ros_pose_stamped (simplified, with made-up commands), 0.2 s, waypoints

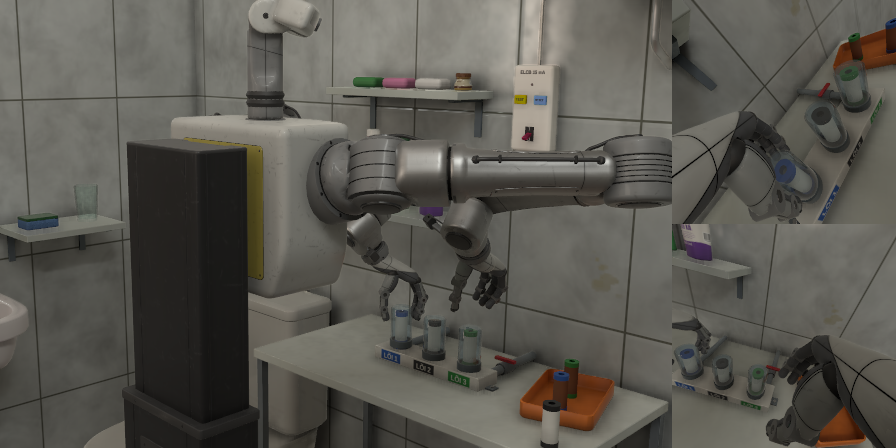R 451 -145 998, 7 37 -93, 99 -11 3, 57, tips 13 14 134, 25 87 135, 6 87 135, -11 88 131. L 555 115 888, -2 0 -100, -90 44 1, 57, tips 12 -13 134, 25 -87 136, 6 -87 136, -11 -87 132. Base. Camera -857 -1099 1458, 69 70 -19, 71 -70 1
right_pose: {position: {x: 0.4515, y: -0.1452, z: 0.9982}, orientation: {x: -0.728, y: -0.658, z: -0.153, w: 0.117}}
right_gripper: {position: 0.0575}
right_thumb: {thumb_x: 0.0126, thumb_y: 0.0137, thumb_z: 0.1335}
right_index: {index_x: 0.0248, index_y: 0.0875, index_z: 0.1352}
right_middle: {middle_x: 0.0062, middle_y: 0.0874, middle_z: 0.1351}
right_ring: {ring_x: -0.0111, ring_y: 0.0879, ring_z: 0.1310}
left_pose: {position: {x: 0.5547, y: 0.1149, z: 0.8884}, orientation: {x: 0.530, y: -0.848, z: -0.004, w: 0.006}}
left_gripper: {position: 0.0574}
left_thumb: {thumb_x: 0.0125, thumb_y: -0.0133, thumb_z: 0.1341}
left_index: {index_x: 0.0248, index_y: -0.0866, index_z: 0.1355}
left_middle: {middle_x: 0.0060, middle_y: -0.0872, middle_z: 0.1356}
left_ring: {ring_x: -0.0109, ring_y: -0.0874, ring_z: 0.1318}
base: {forward: 0.0000, left: 0.0000, turn_left: 0.000}

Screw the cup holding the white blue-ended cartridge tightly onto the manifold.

right_pose: {position: {x: 0.4521, y: -0.1468, z: 0.9973}, orientation: {x: -0.729, y: -0.656, z: -0.154, w: 0.118}}
right_thumb: {thumb_x: 0.0127, thumb_y: 0.0146, thumb_z: 0.1336}
right_index: {index_x: 0.0247, index_y: 0.0869, index_z: 0.1354}
right_middle: {middle_x: 0.0062, middle_y: 0.0872, middle_z: 0.1350}
right_ring: {ring_x: -0.0111, ring_y: 0.0879, ring_z: 0.1311}
left_pose: {position: {x: 0.5564, y: 0.1133, z: 0.8882}, orientation: {x: 0.850, y: -0.527, z: 0.001, w: 0.002}}
left_gripper: {position: 0.0567}
left_thumb: {thumb_x: 0.0124, thumb_y: -0.0143, thumb_z: 0.1342}
left_index: {index_x: 0.0255, index_y: -0.0870, index_z: 0.1356}
left_middle: {middle_x: 0.0060, middle_y: -0.0873, middle_z: 0.1356}
left_ring: {ring_x: -0.0109, ring_y: -0.0874, ring_z: 0.1308}
base: {forward: -0.0001, left: -0.0001, turn_left: 0.000}
